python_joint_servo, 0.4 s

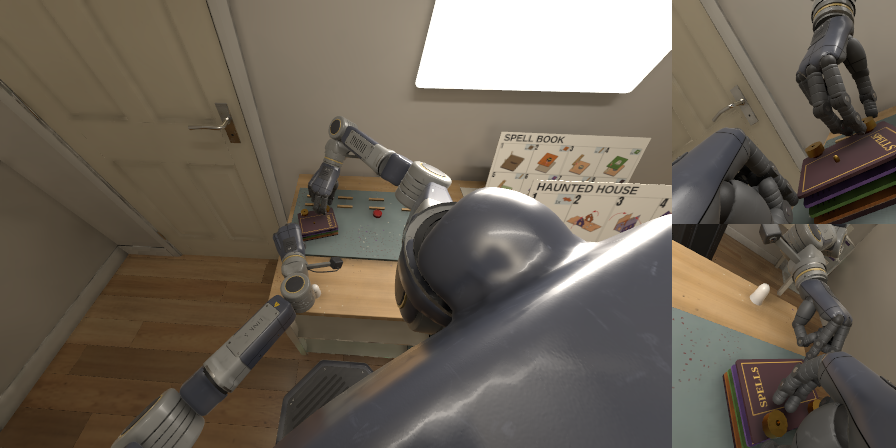R joints 51 70 -72 42 100 -105 -118, 494 -364 74, 2 7 -100, -34 94 6, 34, tips 15 22 125, 24 71 125, 6 72 125, -10 40 66, -22 39 59. L joints -16 34 -69 72 -45 -53 93, 477 -232 55, 54 -37 -76, -73 24 -64, 0, tips 21 -44 80, 18 -46 124, 6 -43 74, -10 -40 66, -22 -39 60. Torso joints 572. Base. Head -41 52. Camera 90 -52 627, 46 -41 -79, -66 -75 0
right.servo_j([0.885, 1.222, -1.254, 0.741, 1.739, -1.833, -2.055])
right.gripper.move(0.034)
right.move_thumb(0.015, 0.022, 0.125)
right.move_index(0.024, 0.071, 0.125)
right.move_middle(0.006, 0.072, 0.125)
right.move_ring(-0.010, 0.040, 0.066)
right.move_little(-0.022, 0.039, 0.059)
left.servo_j([-0.281, 0.592, -1.207, 1.261, -0.794, -0.920, 1.627])
left.gripper.move(0.000)
left.move_thumb(0.021, -0.044, 0.080)
left.move_index(0.018, -0.046, 0.124)
left.move_middle(0.006, -0.043, 0.074)
left.move_ring(-0.010, -0.040, 0.066)
left.move_little(-0.022, -0.039, 0.060)
torso.move(0.572)
base.move(0.000, 0.000, 0.000)
head.move(-0.720, 0.902)

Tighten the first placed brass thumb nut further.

right.servo_j([0.877, 1.218, -1.255, 0.720, 1.733, -1.829, -2.070])
right.gripper.move(0.003)
right.move_thumb(0.016, 0.046, 0.119)
right.move_index(0.022, 0.057, 0.123)
right.move_middle(0.006, 0.058, 0.122)
right.move_ring(-0.010, 0.040, 0.063)
right.move_little(-0.021, 0.040, 0.057)
left.servo_j([-0.282, 0.592, -1.207, 1.260, -0.794, -0.919, 1.627])
left.move_index(0.017, -0.048, 0.125)
left.move_little(-0.022, -0.039, 0.061)
head.move(-0.719, 0.902)
